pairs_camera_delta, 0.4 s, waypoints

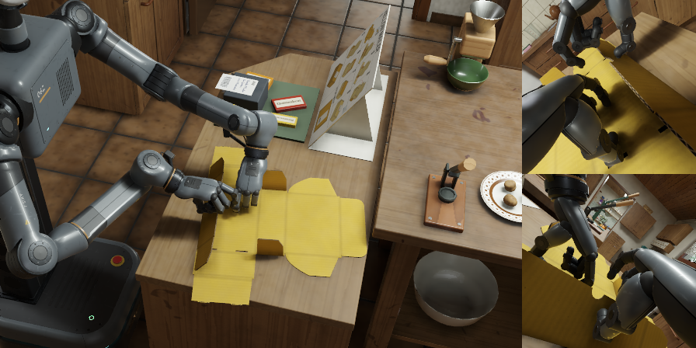R -102 93 1750, 42 71 57, 88 -16 -44, 33, tips 18 13 111, 27 81 113, 6 44 75, -13 40 67. L -50 77 1843, -10 70 71, 13 -70 71, 26, tips 17 -17 109, 27 -76 111, 6 -44 75, -13 -40 66. Base. Camera 2179, 4 -70 -72

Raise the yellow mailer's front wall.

R: position x=-22 y=-5 z=-9 rotation rx=+0.8 ry=-10.5 rz=-1.5 grip=+15 thumb thumb_x=-1 thumb_y=-12 thumb_z=+11 index index_x=+1 index_y=+6 index_z=+8 middle middle_x=+0 middle_y=+0 middle_z=+0 ring ring_x=+0 ring_y=+0 ring_z=+0 | L: position x=-1 y=+3 z=+7 rotation rx=+0.4 ry=-0.7 rz=+0.1 grip=+28 thumb thumb_x=+4 thumb_y=+21 thumb_z=+14 index index_x=+1 index_y=-15 index_z=+14 middle middle_x=+0 middle_y=+0 middle_z=+0 ring ring_x=+0 ring_y=-1 ring_z=-1 | base forward=+0 left=+0 turn_left=-0.1
